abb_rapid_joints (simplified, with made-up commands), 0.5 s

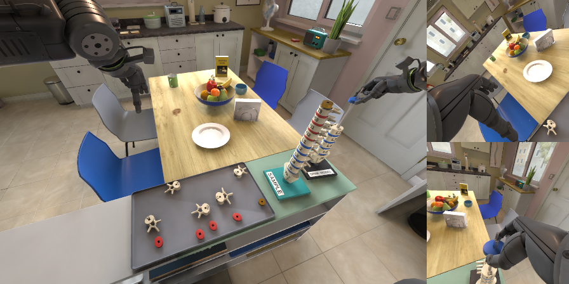R joints 122 74 -120 61 115 -51 20, 577 -569 369, 25 44 -86, 86 -51 -1, 20, tips 13 16 104, 12 61 105, 6 37 56, -8 35 50, -18 34 46. L joints 132 35 -115 101 90 -67 65, 556 119 435, 0 0 -100, -100 0 0, 81, tips 13 10 103, 18 -89 104, 3 -90 105, -11 -90 102, -24 -88 86. Torso joints 739. Base. Head -8 44. Camera 135 -13 663, 71 -10 -70, -14 -99 0
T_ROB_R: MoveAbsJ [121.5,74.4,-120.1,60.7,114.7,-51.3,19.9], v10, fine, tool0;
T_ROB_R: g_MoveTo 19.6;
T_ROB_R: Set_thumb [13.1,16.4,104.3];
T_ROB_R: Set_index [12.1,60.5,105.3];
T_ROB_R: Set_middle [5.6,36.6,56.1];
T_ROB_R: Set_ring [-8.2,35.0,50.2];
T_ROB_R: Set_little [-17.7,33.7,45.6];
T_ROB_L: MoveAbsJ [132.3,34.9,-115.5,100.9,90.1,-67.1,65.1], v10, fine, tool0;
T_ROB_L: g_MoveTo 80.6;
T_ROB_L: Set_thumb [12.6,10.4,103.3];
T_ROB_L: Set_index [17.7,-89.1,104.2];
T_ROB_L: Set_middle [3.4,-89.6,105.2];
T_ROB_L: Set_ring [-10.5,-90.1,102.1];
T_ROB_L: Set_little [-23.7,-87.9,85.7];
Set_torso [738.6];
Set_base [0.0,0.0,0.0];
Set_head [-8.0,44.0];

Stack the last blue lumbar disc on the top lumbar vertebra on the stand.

T_ROB_R: MoveAbsJ [107.7,75.4,-122.0,62.3,124.2,-36.7,12.5], v200, fine, tool0;
T_ROB_R: g_MoveTo 5.1;
T_ROB_R: Set_thumb [12.4,23.3,104.1];
T_ROB_R: Set_index [13.3,53.5,104.3];
T_ROB_R: Set_middle [5.6,36.6,57.1];
T_ROB_R: Set_ring [-8.2,34.9,50.2];
T_ROB_R: Set_little [-17.4,33.9,44.8];
T_ROB_L: MoveAbsJ [132.2,35.0,-115.6,101.1,89.9,-67.0,65.2], v10, fine, tool0;
Set_torso [740.0];
Set_base [0.0,-0.1,0.0];
Set_head [-8.1,43.9];
